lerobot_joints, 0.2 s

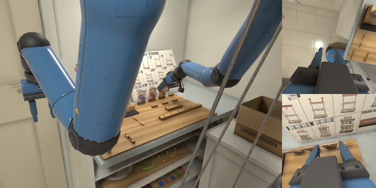R joints 21 23 64 20 -47 -30, 694 -396 86, 69 0 -72, 0 -100 0, 64. L joints 10 13 108 0 -114 -10, 507 289 179, 12 2 -99, 0 -100 -2, 42. Torso joints 802. Base. Camera -127 353 483, 76 -53 -37, -57 -82 2
{"right_j1.pos": 21.4, "right_j2.pos": 23.3, "right_j3.pos": 64.2, "right_j4.pos": 19.9, "right_j5.pos": -47.4, "right_j6.pos": -29.7, "right_grip.pos": 69, "left_j1.pos": 9.8, "left_j2.pos": 12.6, "left_j3.pos": 108.2, "left_j4.pos": 0.1, "left_j5.pos": -114.0, "left_j6.pos": -10.0, "left_grip.pos": 45, "t1.pos": 802.3, "forward.pos": 0.0, "left.pos": 0.0, "turn_left.pos": 0.0}

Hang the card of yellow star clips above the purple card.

{"right_j1.pos": 21.2, "right_j2.pos": 25.3, "right_j3.pos": 58.1, "right_j4.pos": 21.7, "right_j5.pos": -43.0, "right_j6.pos": -31.8, "right_grip.pos": 26, "left_j1.pos": 9.8, "left_j2.pos": 12.5, "left_j3.pos": 108.2, "left_j4.pos": 0.1, "left_j5.pos": -114.0, "left_j6.pos": -10.1, "left_grip.pos": 45, "t1.pos": 802.4, "forward.pos": 0.0, "left.pos": -0.1, "turn_left.pos": 0.0}
